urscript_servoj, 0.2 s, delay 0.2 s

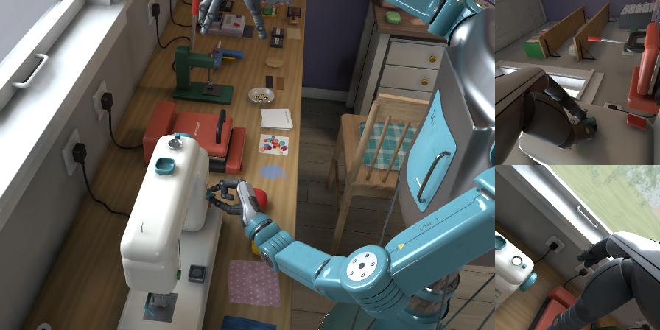R joints 110 19 -71 80 67 -97 56, 561 -79 529, 0 0 -100, 100 0 0, 96, tips 15 -12 123, 21 106 124, 4 106 125. L joints 54 24 -96 66 -107 -41 130, 578 17 150, 86 -34 -37, 0 73 -68, 4, tips 15 -33 125, 16 -58 126, 6 -44 67. Torso joints 374. Camera 466 832 1015, 4 -73 -68, -99 -10 6
servoj([1.9113, 0.3236, -1.2399, 1.3920, 1.1755, -1.6932, 0.9829]) # right
rq_move(0) # right
set_thumb([0.015, -0.012, 0.123]) # right
set_index([0.021, 0.106, 0.124]) # right
set_middle([0.004, 0.106, 0.125]) # right
servoj([0.9431, 0.4128, -1.6788, 1.1606, -1.8681, -0.7141, 2.2743]) # left
rq_move(246) # left
set_thumb([0.015, -0.033, 0.125]) # left
set_index([0.016, -0.058, 0.126]) # left
set_middle([0.006, -0.044, 0.067]) # left
set_torso([0.374])

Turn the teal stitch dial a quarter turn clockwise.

servoj([1.9109, 0.3217, -1.2406, 1.3872, 1.1749, -1.6917, 0.9803]) # right
servoj([0.9310, 0.4744, -1.5210, 1.3518, -1.5745, -0.3302, 1.6889]) # left
rq_move(255) # left
set_thumb([0.017, -0.053, 0.118]) # left
set_index([0.019, -0.039, 0.118]) # left
set_middle([0.006, -0.044, 0.064]) # left
